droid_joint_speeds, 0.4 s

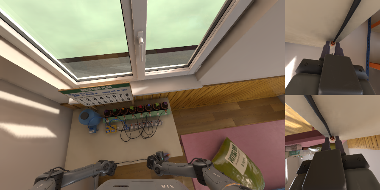R joints 4 17 -102 67 25 -97 -23, 69 -219 21, 10 -72 -68, 99 14 0, 21. L joints -4 37 -83 75 -24 -85 26, -16 380 21, -11 73 -68, -99 -15 0, 20. Torso joints 766. Base. Head 0 66. Camera 219 0 1016, 41 0 -91, 0 -100 0

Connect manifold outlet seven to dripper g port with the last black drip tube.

[0.00, 0.00, 0.00, 0.00, 0.00, 0.00, 0.00, 1.00, 0.00, 0.00, 0.00, 0.00, 0.00, 0.00, 0.00, 1.00, 0.000, 0.000, 0.000, 0.000, 0.00, 0.00]
